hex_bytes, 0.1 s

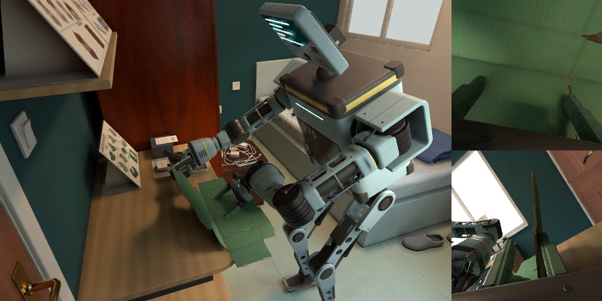R -174 619 922, 33 -25 -91, -84 35 -41, 34. L -37 740 871, -76 60 -24, -30 0 95, 110. Base. Camera 1517, -1 49 87, 100 3 0

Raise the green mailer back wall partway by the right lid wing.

800800800800800800B01800800800800800800007800800800
